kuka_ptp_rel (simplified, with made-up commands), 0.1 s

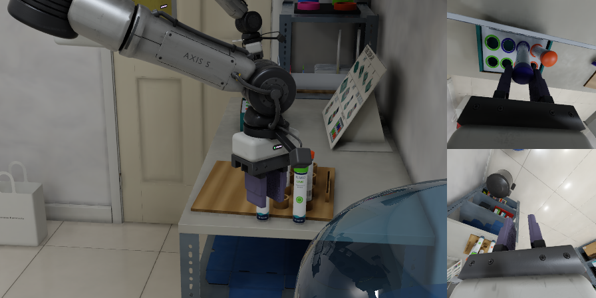R joints 96 68 -121 98 89 -65 66, 480 -450 1132, 1 0 -100, -58 -81 0, 26. L joints 78 112 -126 84 118 -35 -31, 137 746 1051, 24 -2 -97, 27 -96 9, 33. Torso joints 582. Base. Camera 706 -1318 1528, -30 89 -34, 95 32 0

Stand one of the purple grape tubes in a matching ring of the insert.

L: PTP_REL {A1 -3.10, A2 -1.99, A3 1.44, A4 0.54, A5 -3.55, A6 0.73, A7 5.03}
L: GRIP(27.7)
